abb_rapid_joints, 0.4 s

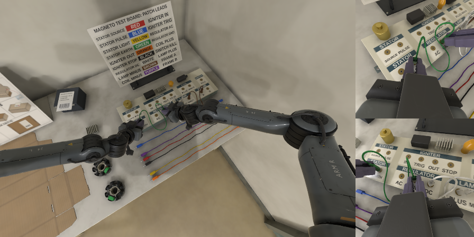R joints 69 28 -101 91 -19 -19 82, 566 45 65, 45 59 -67, 80 -60 0, 11. L joints 80 53 -124 119 0 -47 98, 503 173 68, 71 -22 -67, -31 -95 -1, 11. Torso joints 428. Base. Head -3 66. Camera 221 -2 738, 40 -2 -92, -5 -100 0
T_ROB_R: MoveAbsJ [69.1,27.5,-100.7,91.2,-18.8,-19.2,81.6], vmax, fine, tool0;
T_ROB_R: g_MoveTo 11.2;
T_ROB_L: MoveAbsJ [79.6,53.1,-124.1,119.0,-0.1,-47.2,97.8], vmax, fine, tool0;
T_ROB_L: g_MoveTo 11.0;
Set_torso [428.0];
Set_base [0.0,0.0,0.0];
Set_head [-3.0,66.4];

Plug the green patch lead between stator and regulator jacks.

T_ROB_R: MoveAbsJ [69.8,27.5,-102.0,91.3,-19.1,-19.2,82.3], vmax, fine, tool0;
T_ROB_R: g_MoveTo 0.0;
T_ROB_L: MoveAbsJ [77.3,54.1,-121.4,119.1,-2.3,-47.0,97.7], vmax, fine, tool0;
T_ROB_L: g_MoveTo 0.0;
Set_torso [426.1];
Set_base [-0.1,0.0,0.0];
Set_head [-3.1,66.4];
